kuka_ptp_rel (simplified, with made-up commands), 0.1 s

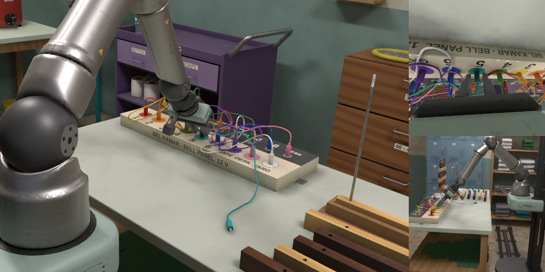R joints -25 46 -4 103 17 -11 -9, 666 222 64, 65 15 -74, -24 97 -1, 25. Torso joints 510. Camera -323 -643 573, 70 60 -37, 67 -74 6

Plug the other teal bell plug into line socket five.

PTP_REL {A1 0.30, A2 -1.92, A3 0.06, A4 1.31, A5 -0.34, A6 1.39, A7 -0.19}
